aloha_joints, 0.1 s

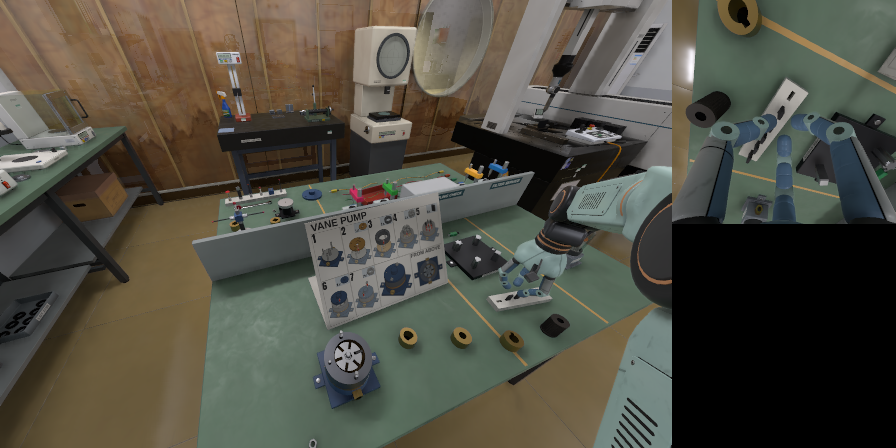R joints 35 20 90 8 61 -49, 419 -283 75, 1 0 -100, 98 20 1, 20, tips 0 -18 147, 15 9 147, -15 9 147. Torso joints 158. Base. Camera 68 207 571, 79 -3 -62, -3 -100 0
[0.604, 0.342, 1.577, 0.137, 1.057, -0.858, 0.14, 0.000, -0.018, 0.147, 0.015, 0.009, 0.147, -0.015, 0.009, 0.147, 0.158, 0.000, 0.000, 0.000]

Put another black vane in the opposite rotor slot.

[0.606, 0.357, 1.561, 0.130, 1.064, -0.859, 0.14, 0.000, -0.018, 0.147, 0.015, 0.008, 0.147, -0.015, 0.009, 0.147, 0.158, 0.000, 0.000, 0.000]
